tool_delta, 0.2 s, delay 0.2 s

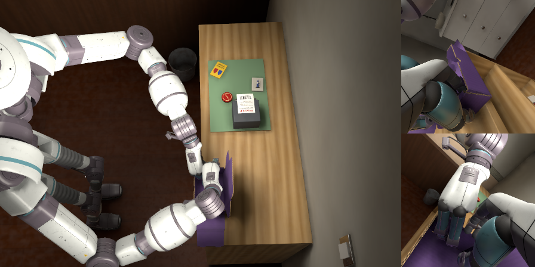R 9 1512 495, 18 96 23, 0 -23 97, 41, tips 21 27 153, 29 89 155, 6 88 155. L -22 1559 536, 47 88 2, -1 -2 100, 5, tips 21 -48 152, 30 -73 153, 6 -73 154. Base. Camera 2393, -3 91 42, 100 3 0

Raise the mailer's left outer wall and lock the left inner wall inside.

R502496516506500499491t500501500i503503501m500501500 L500500501500500500503t500501500i500498500m500499500 B500500500
